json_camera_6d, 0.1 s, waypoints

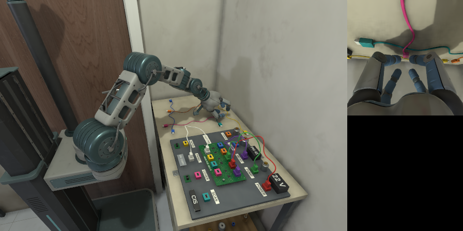R 262 -30 959, 69 40 60, 15 -89 42, 35, tips 0 -27 157, 27 0 157, 0 27 157, -27 0 157. Base. Camera 562, -5 -83 -56
{"arm": {"position": [0.262, -0.030, 0.959], "rotation": [-0.709, 0.197, 0.677, 0.154, -0.894, 0.421], "gripper": 0.035, "thumb": [0.000, -0.027, 0.157], "index": [0.027, 0.000, 0.157], "middle": [0.000, 0.027, 0.157], "ring": [-0.027, 0.000, 0.157]}, "base": [0.000, 0.000, 0.000]}

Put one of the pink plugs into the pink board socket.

{"arm": {"position": [0.263, -0.019, 0.967], "rotation": [-0.706, 0.198, 0.680, 0.151, -0.896, 0.418], "gripper": 0.025, "thumb": [0.000, -0.021, 0.157], "index": [0.022, 0.000, 0.157], "middle": [0.000, 0.022, 0.157], "ring": [-0.021, 0.000, 0.158]}, "base": [0.000, 0.000, 0.000]}
